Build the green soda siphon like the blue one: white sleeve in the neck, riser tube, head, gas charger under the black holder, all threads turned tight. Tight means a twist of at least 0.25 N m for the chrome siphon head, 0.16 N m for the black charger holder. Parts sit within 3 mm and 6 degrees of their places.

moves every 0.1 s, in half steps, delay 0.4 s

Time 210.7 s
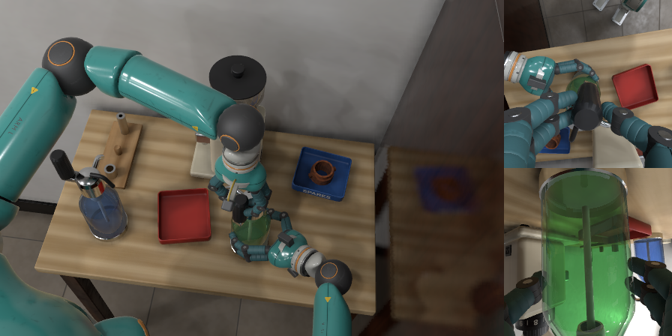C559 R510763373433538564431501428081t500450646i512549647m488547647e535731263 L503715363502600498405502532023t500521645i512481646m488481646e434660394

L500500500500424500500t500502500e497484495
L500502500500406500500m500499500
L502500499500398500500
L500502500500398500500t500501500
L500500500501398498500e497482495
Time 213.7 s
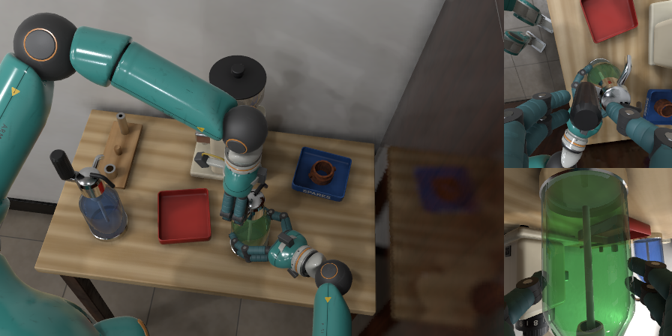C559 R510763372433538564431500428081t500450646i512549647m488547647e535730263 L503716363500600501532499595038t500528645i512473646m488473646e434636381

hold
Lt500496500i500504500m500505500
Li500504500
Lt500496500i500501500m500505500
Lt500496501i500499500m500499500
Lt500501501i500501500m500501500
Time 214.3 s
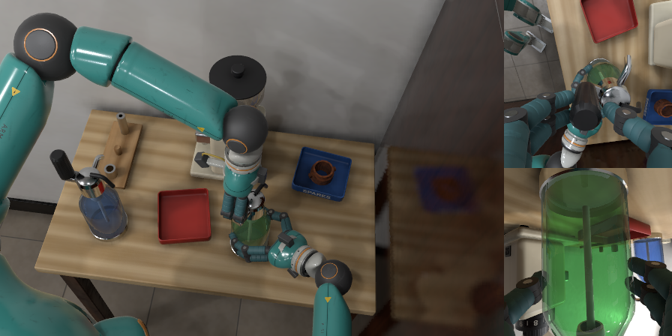C559 R510763372433538564431500428081t500450646i512549647m488547647e535730263 L503716363500600501532499595030t500524645i512478646m488477646e434636381

Lt500494498i500508498m500507498
Lt500486493i500514495m500514495
Lt500480491i500517494m500518494
Lt500484493i500514495m500514495
L499500502500514500500t500488496i500511497m500511497
L500500500500538500500e499504504
L502500501500564500500
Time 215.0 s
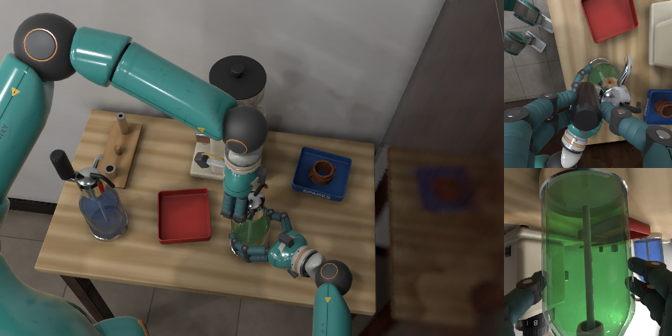C559 R510763372433538564431500428081t500450646i512549647m488547647e535730263 L503716363500600501532499595022t500519645i512480646m488480646e434636381

L502500501499586502500t500488495
L502500501499598502500
L500500500500602500500e498518514
L500500500500604500500
L500500500500604500500
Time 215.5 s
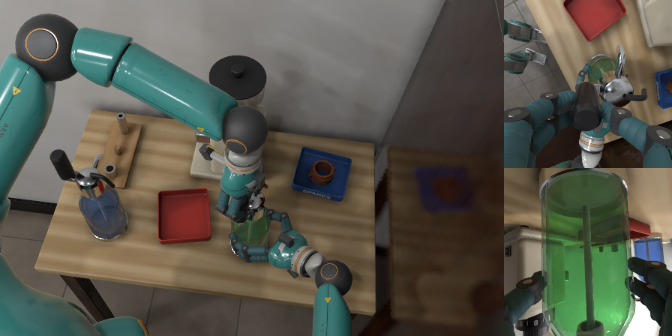C559 R510763372433538564431500428081t500450646i512549647m488547647e535730263 L504716363500600500563499578022t500520645i512481646m488481646e434637382

L500500500500604500500
L500502500500604500500e500514508
L500502500500604500500
L500500500500602500500
L498500501499602502500
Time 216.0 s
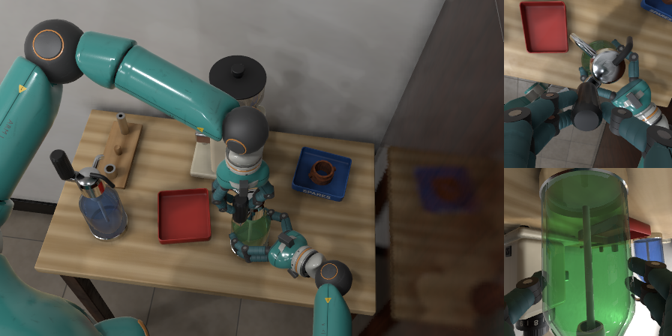C559 R510763372433538564430500428081t500450646i512549647m488547647e535731263 L504716363500600500600500494022t500520645i512481646m488481646e434643386

L498502501499604502500
L500502500500604500500e500514506
L498500499500604500500t500486494m500510496
L498500501500604500500t500484494i500512496m500512496
L498502501500602500500t500487495i500510496m500509496
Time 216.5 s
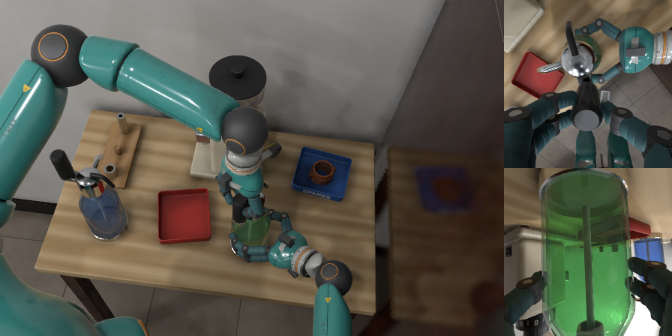C559 R510763372433538564430500428081t500450646i512549647m488547647e535731263 L503716363500600500552500414022t500520645i512481646m488481646e434649389

L499502502500602500500e500514506
L499500502500604500500t500486495i500511496m500510496
L499500502499604502500t500487496i500510497m500510497
L499500502500604500500
L499500502500604500500e499510504
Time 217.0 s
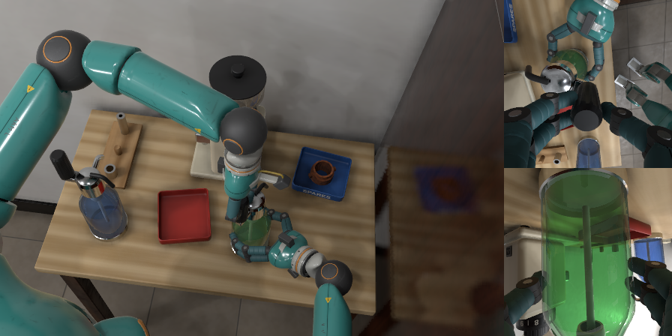C559 R511763372434538565430500428081t500450646i512549647m488547647e535730263 L503716363501600500468500405022t500520645i512481646m488481646e434654391

L499502502500602500500
L499502502500594500500
L499502502500578500500
L501500502500552500500
L500500500500524500500
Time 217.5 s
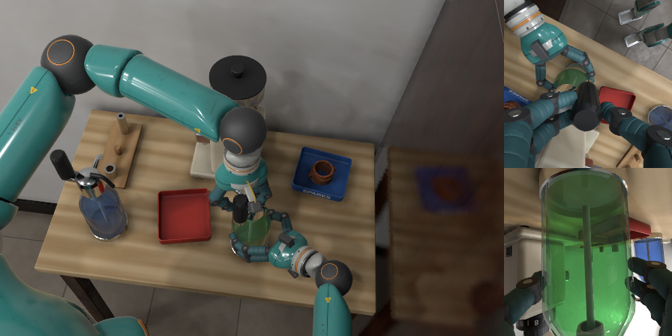C559 R511763372434538564430500428081t500450646i512549647m488547647e535730263 L503716363500600500402500482022t500520645i512481646m488481646e434657393

hold
hold
Lt500491496i500508497m500508497
L500498500t500497499i500503499m500503499
Lt500501500i500499500m500499500
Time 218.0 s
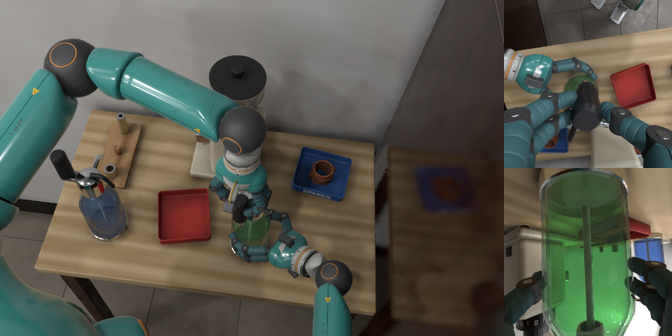C559 R510763372433538564430500428081t500450646i512549647m488547647e535730263 L503716363501600500405501532022t500520645i512481646m488481646e435660394

Lt500502500i500498500m500498500
Lt500503500i500497500m500497500
L500500500500496500500t500504500i500496500m500496500
L500500500500474500500t500505500i500495500m500494500
L500500500500448500500m500496500e501488496
L500500500500424500500
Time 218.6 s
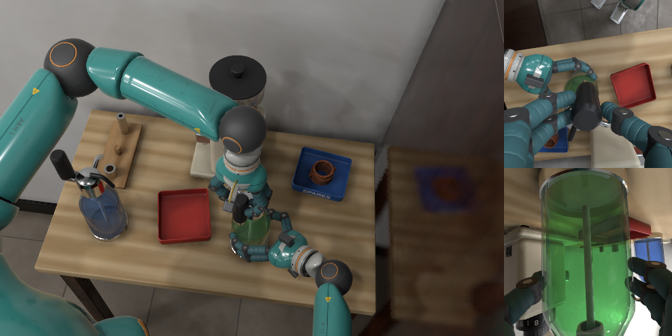C559 R511763373433538564431500428081t500450646i512549647m488547647e535730263 L503716363501600500405501531026t500522645i512479647m488479647e435660394

L500500500500406500500t500501500
L502500501500398500500e500484494
L502502501500396500500
L502500499500396500500
L500502500500396500500e500484494
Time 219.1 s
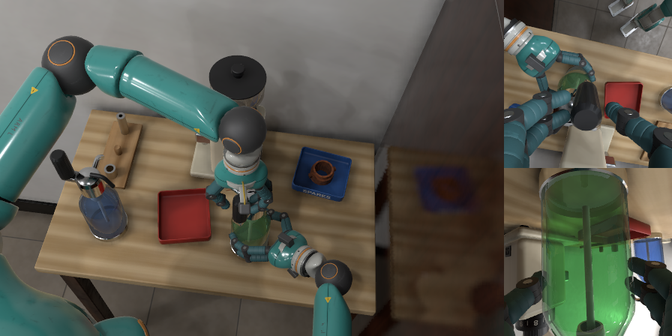C559 R510763372433538564431500428081t500450646i512549647m488547647e535730263 L503716363501600500400501497037t500527645i512474647m488473647e434658393

L500500500500396500500t500501500
L502500501500398500500
L502502501500398500500e498482493
L502500501501396498500
L502500501501396498500
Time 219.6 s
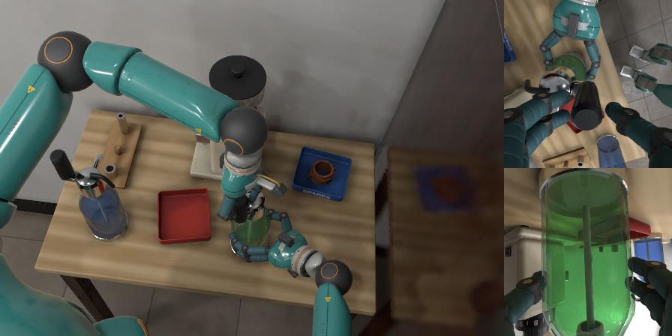C559 R510763372433538564431500428081t500450646i512549647m488547647e535730263 L503716363500600500446500416037t500527645i512473647m488473647e434654391

L501500502500396500500
L501500502500396500500e499478489
L502500501500398500500
L500500500500398500500
L499502502500396500500
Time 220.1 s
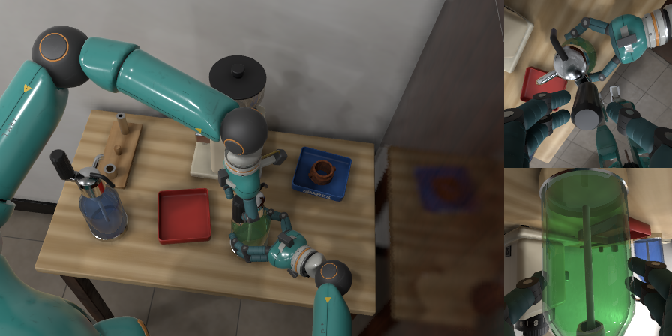C559 R510763372433538564431500428081t500450646i512549647m488547647e535730263 L503716363500600500547500412038t500528645i512473647m488473647e434650390

L501500502501396498500e500478487
L502500501501396498500
L500500500500396500500
L499502502500398500500e500478485
L501500502500398500500
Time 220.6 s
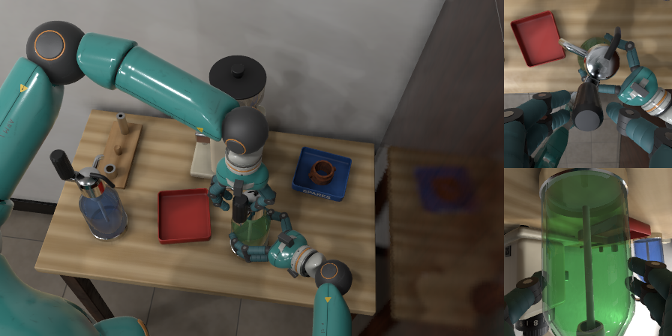C559 R510763372433538564431500428081t500450646i512549647m488547647e535730263 L503716363500600500599500489038t500528645i512473647m488473647e434645387

L499500502498400499500
L499500502500414500500
L499500502500434500500
L500500500500462500500
hold
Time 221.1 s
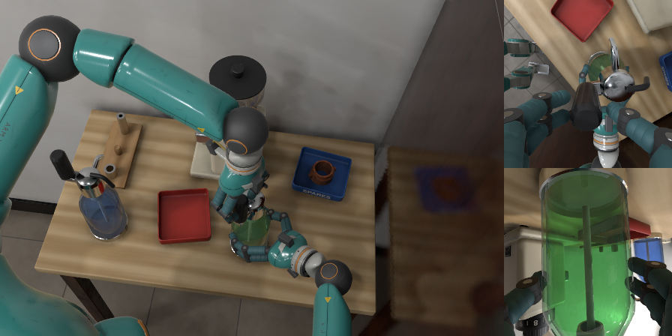C559 R510763372433538564431500428081t500450646i512549647m488547647e535731263 L504716363500600500566500575038t500528645i512473647m488473647e434639383

L500502500500498500500
hold
hold
Lt500497500i500504500m500504500
Lt500496500i500505500m500505500
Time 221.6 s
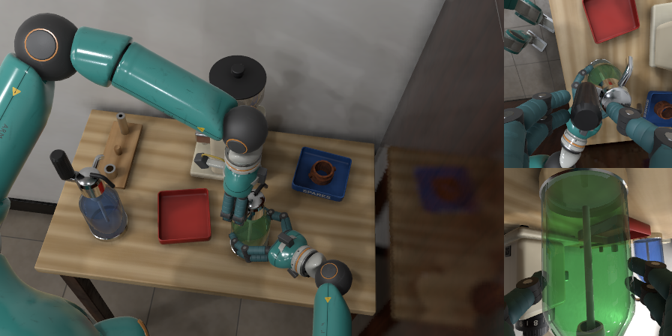C559 R510763372433538564431500428081t500450646i512549647m488547647e535731263 L503716363500600500530500595038t500528645i512473647m488473647e434636381

Lt500496500i500505500m500505500
Lt500496500i500505500m500505500
Lt500496500i500505500m500505500
Lt500496500i500505500m500505500
L501500502t500496500i500500499m500500499
Lt500497499i500504499m500504499
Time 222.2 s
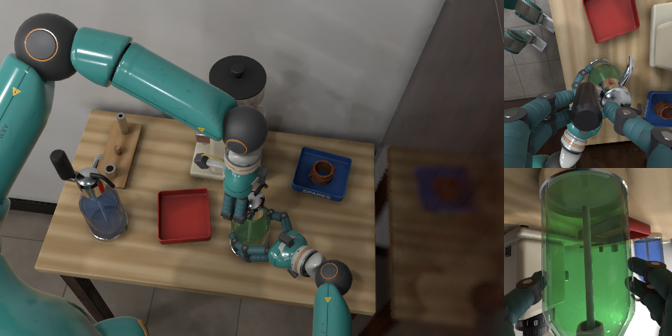C559 R510763372433538564431500428081t500450646i512549647m488547647e535731263 L503716363500600500530500595030t500525645i512478647m488477647e434637381

Lt500489496i500510497m500510497
Lt500482492i500517494m500517494
L500500500500504500500t500481492i500518494m500517494
L502500501500526500500t500481492m500517494e500500500
L501500502500552500500i500517494
L502500501500578500500
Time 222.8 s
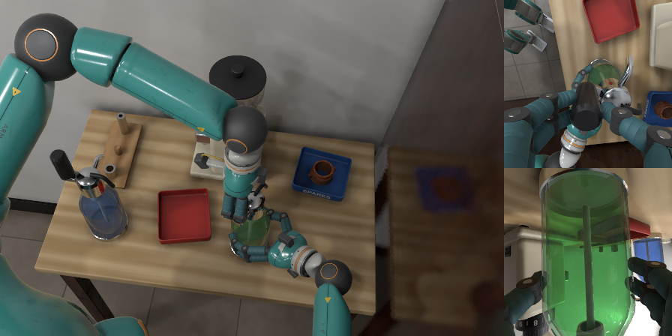C559 R510763372433538564431500428081t500450646i512549647m488547647e535731263 L503716363500600500530500595022t500520645i512481647m488481647e434637381

L502500501500594500500
L502500501500602500500
L502500501500604500500e498520514
L500500500500604500500
L500500500500604500500
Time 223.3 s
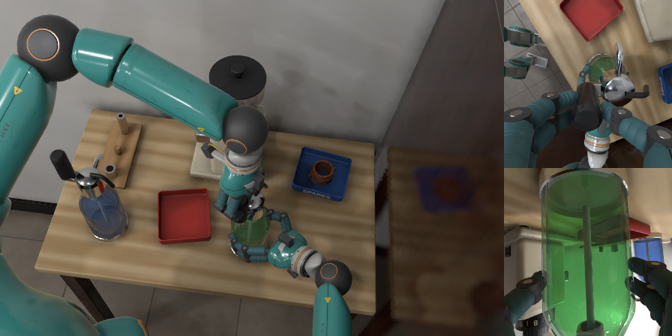C559 R510763372433538564431500428081t500450646i512549647m488547647e535731263 L503716363500600500562500579021t500520645i512482646m488482646e434638383

L501502498500604500500e502516509
L501500498500604500500
L500500500500602500500
L500500500500602500500
L498500499500604500500
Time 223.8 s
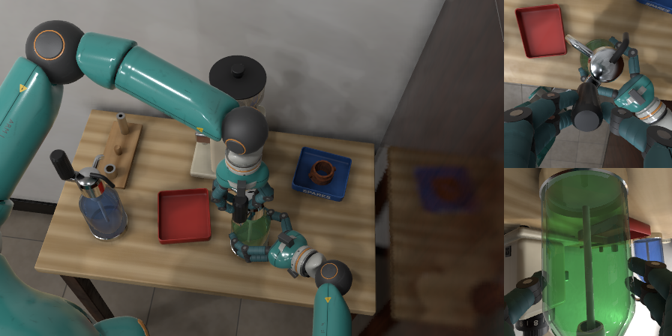C559 R510763372433538564431500428081t500450646i512549647m488547647e535730263 L504716363500600500599500484021t500520645i512482646m488482646e434645387

L498500499500604500500e500514506
L498500501500604500500
L498502499500604500500
L498502499499604502500
L498500501501604502500e503512505
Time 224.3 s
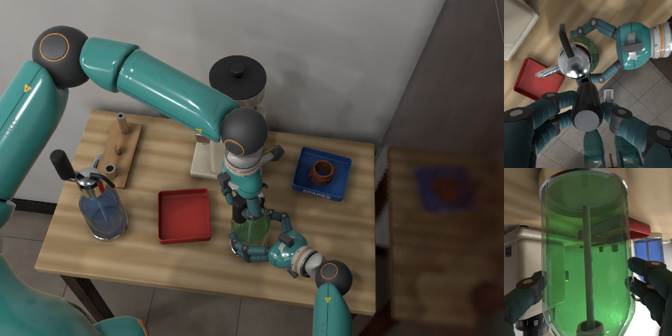C559 R510763372433538564431500428081t500450646i512549647m488547647e535730263 L503716363501600500544500410021t500520645i512482646m488482646e434650390

L499500502500604500500
R498504499 L498502501500604500500
L498500501500604500500e501512504
L499500502500604500500
L499502502499604502500
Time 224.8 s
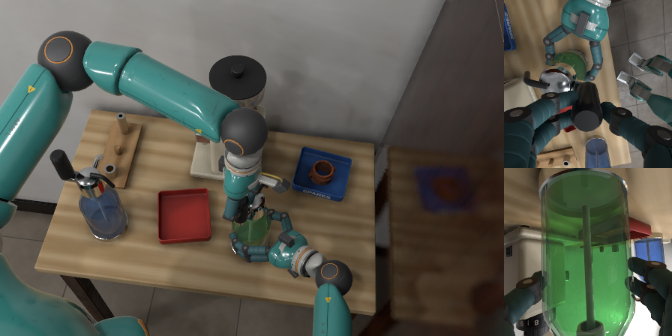C559 R511763372433537565430500428081t500450646i512549647m488547647e535730263 L503716363500600500450501413021t500520645i512482646m488482646e434654391

L499502502499600502500
L499500502500586500500e501508502
L499500502500566500500
L499500502500538500500
hold
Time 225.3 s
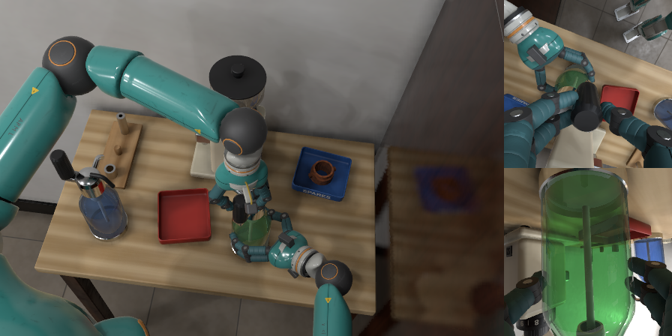C559 R511763372434538565430500428081t500450646i512549647m488547647e535730262 L503716363500600500402500483021t500520645i512482646m488482646e435658393

hold
hold
Lt500490496i500509497m500508497
L500498500t500501500i500501500m500501500
Lt500501500i500499500m500499500
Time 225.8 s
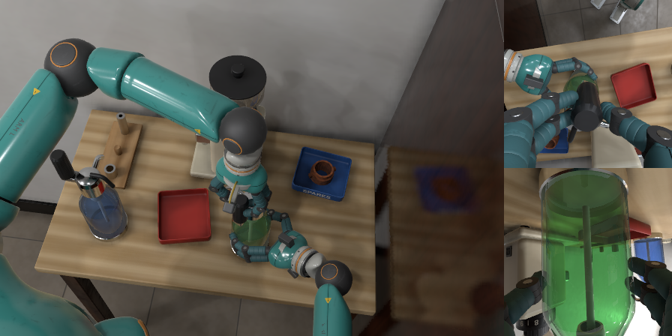C559 R511763372433538565430500428081t500450646i512549647m488547647e535731262 L503716363500600500405500532021t500520645i512482646m488482646e435660394

Lt500502500i500497500m500497500
Lt500503500i500496500m500497500
L500500500500496500500t500506500i500493500m500493500
L500500500500474500500
L502500501500448500500m500496500
L502500501500424500500i500499500
L501502498500406500500e500484494
L501502498500398500500
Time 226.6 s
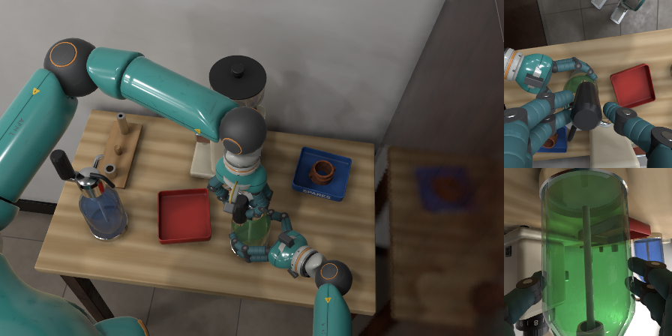C559 R510763372433538564431500428081t500450646i512549647m488547647e535731263 L503716363500600500404500528034t500526645i512475647m488475647e435660393

L500500500500398500500
L502502501500398500500
L502500501500396500500e498480493
L500500500500396500500
L500500500501396498500
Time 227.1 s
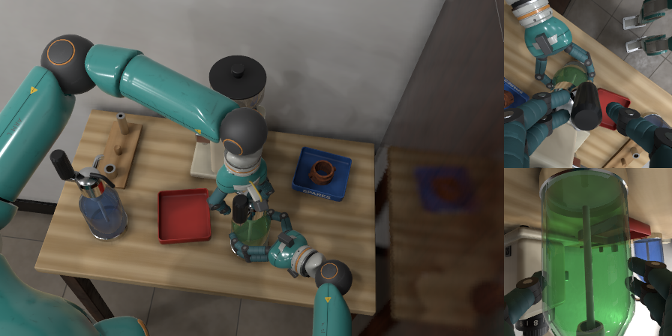C559 R510763372433538564431500428081t500450646i512549647m488547647e535730263 L503716363500600500413500451038t500528645i512473647m488473647e435657392

L502502501501396498500
L502500501500398500500e498480491
L501500502500398500500
L502500501500396500500
L502502501500396500500
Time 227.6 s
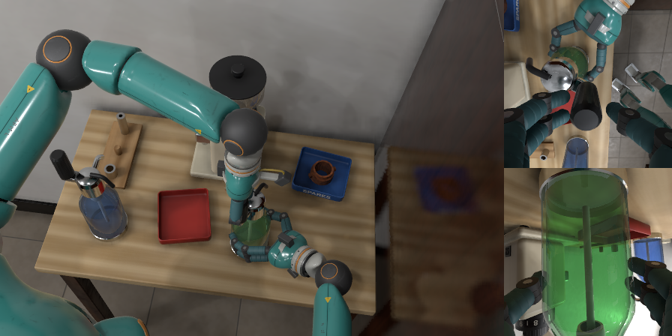C559 R510763372433538564431500428081t500450646i512549647m488547647e535730263 L503716363500600500491500400038t500528645i512473647m488473647e434653391

L502500501500396500500e499478489
L501500502500396500500
L499500502500398500500
L499500502501398498500
L499500502500396500500e500476485
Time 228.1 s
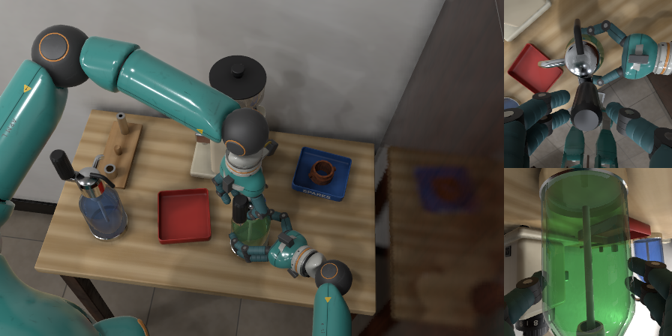C559 R510763372433538564431500428081t500450646i512549647m488547647e534730263 L504716363500600500577500436038t500528645i512473647m488473647e434649389

L501500502500396500500
L501500502500396500500
L499500502500396500500
L499500502500400500500
L500500500501416498500e501478484
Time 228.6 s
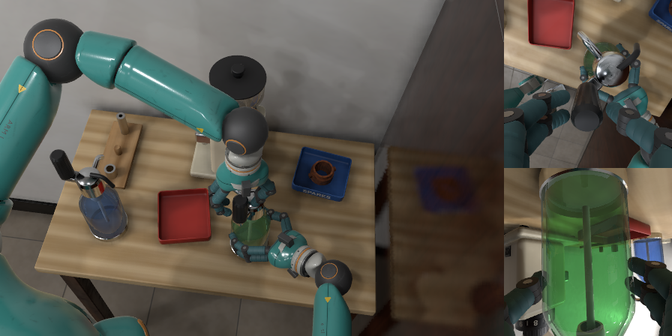C559 R510763372433538564431500428081t500450646i512549647m488547647e535730263 L503717363500600500599500517038t500528645i512473647m488473647e434643386

L500500500500434500500
L500500500500462500500
hold
hold
hold
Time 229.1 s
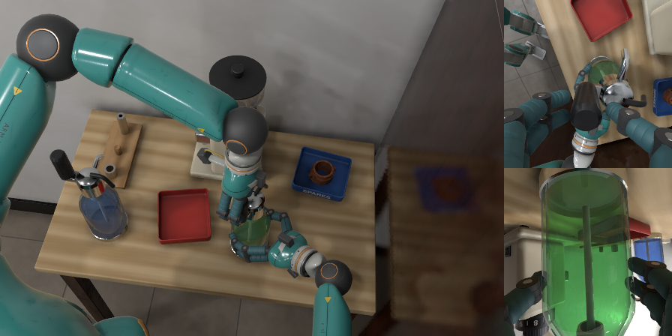C559 R510763372433538564431500428081t500450646i512549647m488547647e535730263 L503716363501600500541499591038t500528645i512473647m488473647e434638382

Lt500497501i500505500m500505500
Lt500496501i500506500m500506500
Lt500496501i500506500
Lt500494500i500506500m500506500
Lt500494500i500506500m500506500
Lt500494500i500501500m500506500
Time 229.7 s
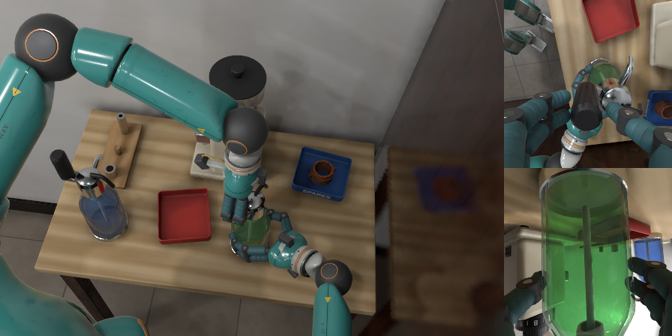C559 R510763372433538564431500428081t500450646i512549647m488547647e534730263 L503717363500600500531500595035t500527645i512475647m488475647e434636381

Lt500493498i500506498m500505498
Lt500481492i500516494m500514494
Lt500470484i500525489m500523489
Lt500468482i500527488m500526488
L501500502500504500500t500468482i500528487m500526488
L502500501500524500500
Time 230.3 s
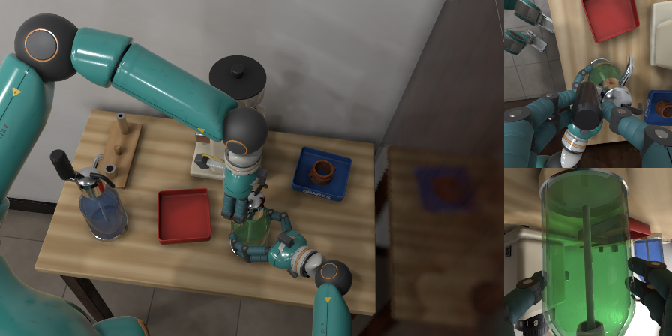C559 R510763372433538564431500428081t500450646i512549647m488547647e534730263 L503716363500600500531500595024t500521646i512480647m488481648e434636381

L500500500500550500500
L500500500500574500500
L502500501500590500500
L501500498500596500500
L501500498500598500500e499514510
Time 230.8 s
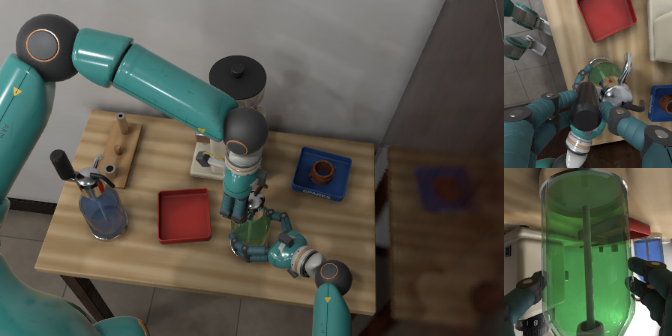C559 R510763372433538564431500428081t500450646i512549647m488547647e534730263 L503717363500600500543500590020t500518645i512481647m488482646e434637381

L498500499500600500500
L498500499502600501500
L498500499500600500500
L500500500500600500500
L500500500500598500500e500512506
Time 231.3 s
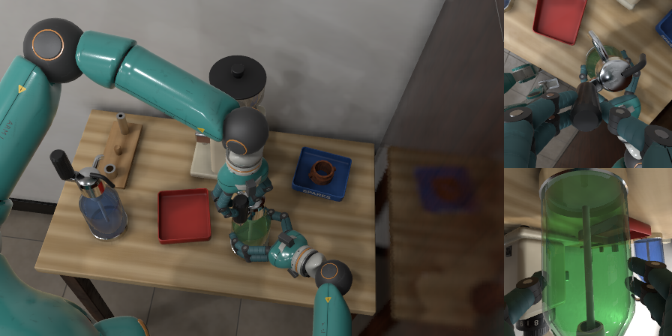C559 R511763372433538564430500428081t500450646i512549647m488547647e535730263 L504717363500600500596500527020t500519645i512481646m488482646e434642385

L499500498500598500500
L498500499500600500500
L499500502500600500500
L500500500500598500500
L500500500500598500500
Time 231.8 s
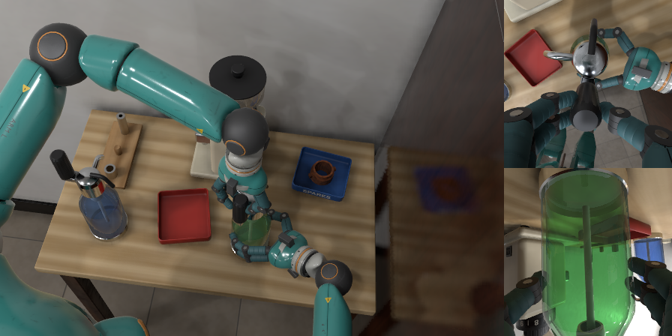C559 R511763372433538564430500428081t500450646i512549647m488547647e535730263 L504717363500600500580500439020t500519645i512481647m488482646e434647388

L498500501500600500500e501510504
L498500501500598500500
L499500502500582500500
L501500502499566502500
L501500502499552502500
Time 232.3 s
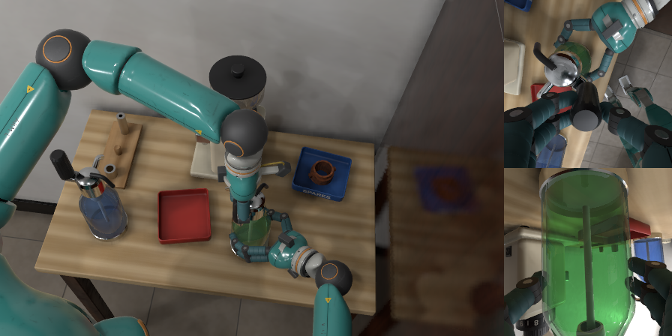C559 R510763372433538564430500428081t500450646i512549647m488547647e535730263 L503717362501600500499500400020t500519645i512481646m488482646e434652391

L499500502500542500500
L500500500500538500500
L502500501500536500500
L502500501500536500500
L500500500500538500500e500500500
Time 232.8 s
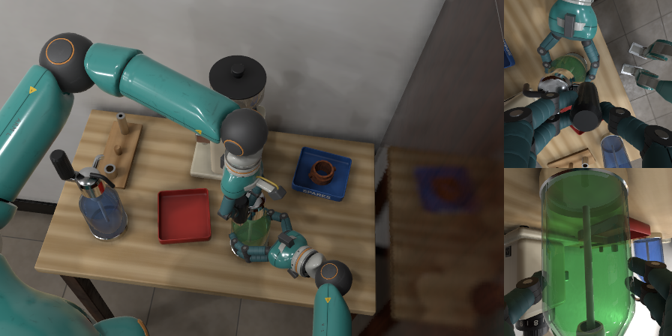C559 R510763372433538564431500428081t500450646i512549647m488547647e535730263 L503717363500600500438500421020t500519645i512481646m488482646e435655392

L500502500500538500500
L502500501500538500500
L502500501500538500500
L502500501500536500500
L502500501500524500500
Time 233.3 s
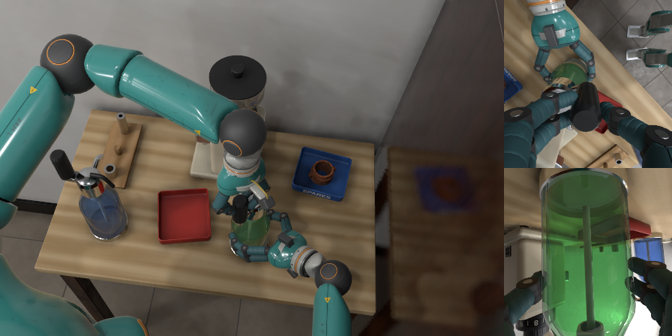C559 R510763372433538564430500428081t500450646i512549647m488547647e535730263 L503717363500600500417501444020t500519645i512481647m488482646e435657392

hold
hold
R501504498t500518499i500486500m500486500 Lt500476488i500522491m500520492
R501502498t500506500i500495500m500495500 L502498499t500491497i500508498m500507498
Rt500499500i500501500m500501500 Lt500501500i500499500m500499500
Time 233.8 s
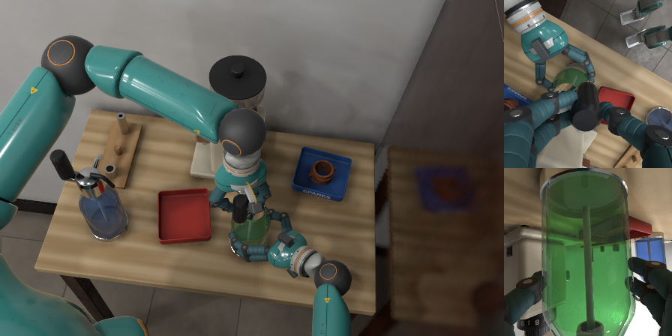C559 R510763373434537565430500429081t500450646i512549647m488547647e535730262 L503717363501600501405501470020t500519645i512481647m488482646e434658393

Rt500498500i500502500m500502500 Lt500502500i500498500m500498500
R501500498t500497500i500503500m500503500 Lt500502500i500498500m500496500
R503498497t500496500i500504500m500504500 L500498500t500503500i500497500m500495500
R506496495t500489500i500511500m500512500 L500486500t500511500i500489500m500487500
R506494493t500489500i500511500m500513500 L500470500t500522499i500482499m500481500
R512490487 L499454502i500482499m500482500
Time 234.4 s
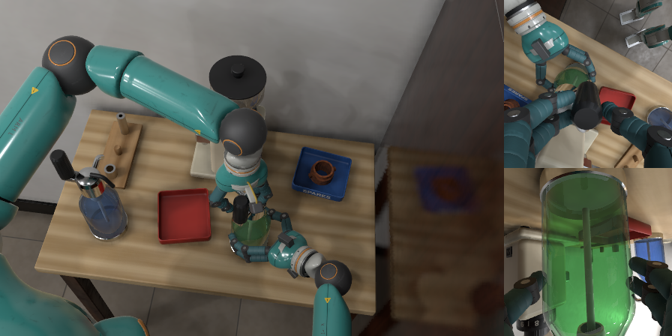C559 R510763372434538565430500428086t500447645i512551647m488549647e535730262 L503717363501600500404501471026t500522646i512479647m488480647e435658393

R521488479 L500446500t500511500
R532482470 L500448500i500494500e497474491
R541478460 L500454500e499474489
R544474457 L499456502499500502500e498480491
R545476455 L498458499e500484492
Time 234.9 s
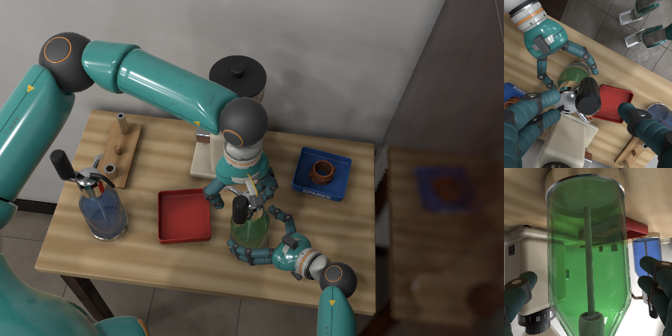C559 R513761370433538564431500428111t500435646i512563647m488563647e536730261 L503709363501600501404501471065t500543645i512461647m488461647e434655392

R541478454 L500462500e498482491
R534486448 L499468502
R519496443 L499474502
R503506440 L500478500
R496512449
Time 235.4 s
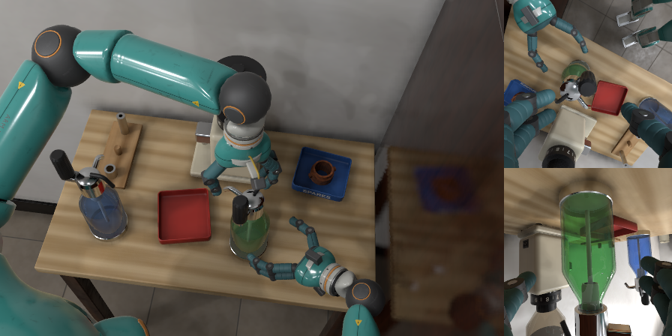C559 R524755359434538564431500428112t500435645i512563647m488564647e541726252 L503696363500600500404500472070t500544646i512457647m488457647e434649389

R497510462
R498506479
hold
R500500500 L500500500
hold
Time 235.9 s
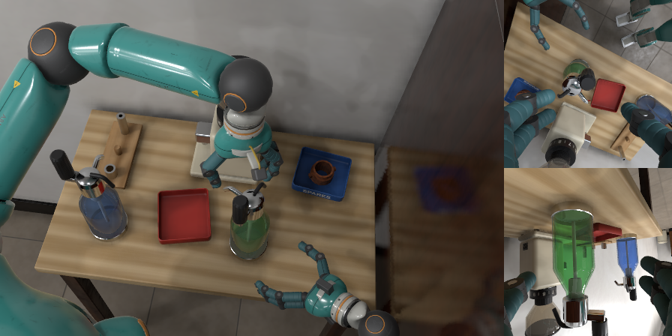C559 R527755344434538564430500428112t500435645i512563647m488564647e543726237 L503691363500600500404500472070t500544646i512457647m488457647e434646388

hold
hold
hold
hold
hold
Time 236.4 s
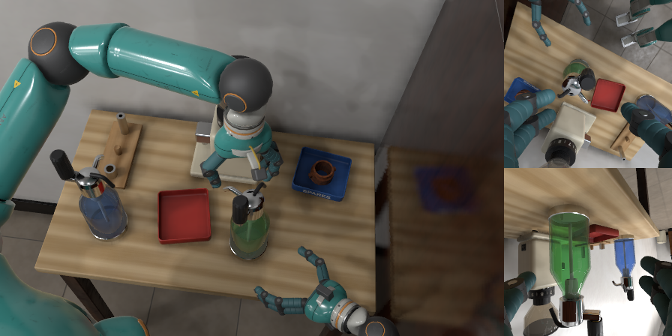C559 R527756343433538564431500428112t500435645i512563647m488564647e543727235 L503691363500600500404500472070t500544646i512457647m488457647e434646388

hold
hold
hold
hold
hold
hold
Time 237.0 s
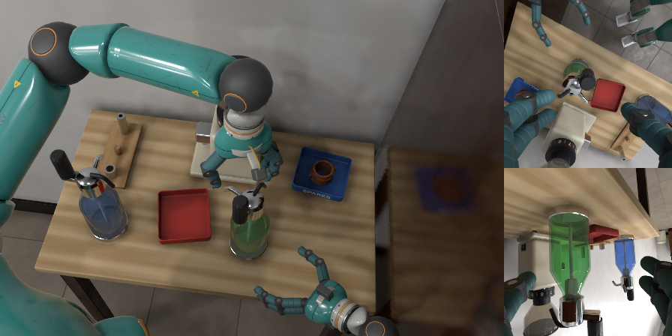C559 R527756343433538564431500428112t500435645i512563647m488564647e543727235 L503691363500600500404500472070t500544646i512457647m488457647e434646388

hold
hold
hold
hold
hold
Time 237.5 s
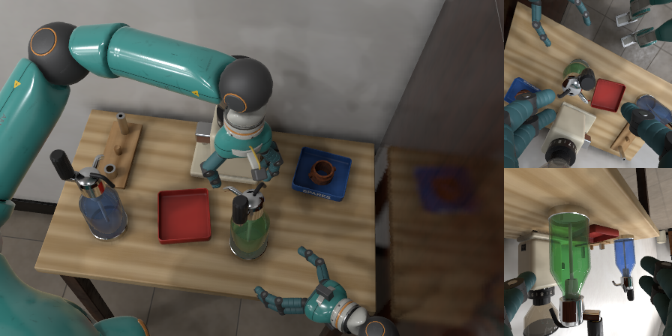C559 R527756343433538564431500428112t500435645i512563647m488564647e543727235 L503691363500600500404500472070t500544646i512457647m488457647e434646388

done
